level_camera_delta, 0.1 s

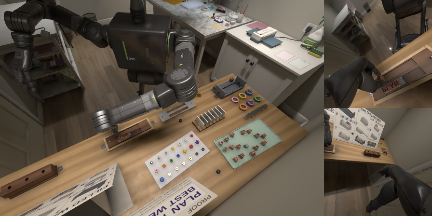R -549 454 494, 0 100 0, -16 0 -99, 96, tips 15 -12 123, 21 106 124, 4 106 125, -13 107 122, -28 104 102. L -229 650 328, 8 98 -16, 51 -18 -84, 3, tips 16 -33 124, 16 -58 125, 7 -45 63, -10 -42 56, -22 -41 51. Base. Camera 694, 0 81 59, 100 0 0

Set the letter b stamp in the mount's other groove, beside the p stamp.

R502499500500500500500t500500500i500500500r500500500 L500503501500500500497t502489497i501509497m500500500r500500500l500500501 B500500500
